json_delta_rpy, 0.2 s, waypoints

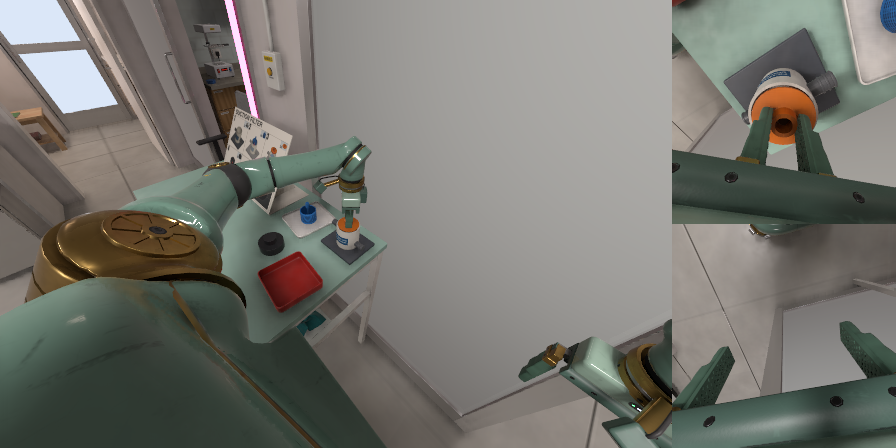R 396 -115 166, 0 0 -100, 0 100 0, 110. L 476 428 108, -1 0 -100, 66 75 0, 24. Base. Head 49 43. Camera 104 63 579, 48 55 -68, 75 -66 0

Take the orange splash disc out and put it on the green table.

{"right": {"position": {"x": 0.0, "y": -0.1, "z": 0.0}}, "left": {"position": {"x": -2.7, "y": 0.9, "z": 21.8}, "grip": 0.00}, "base": {"forward": -0.1, "left": 0.0, "turn_left": 0.0}}
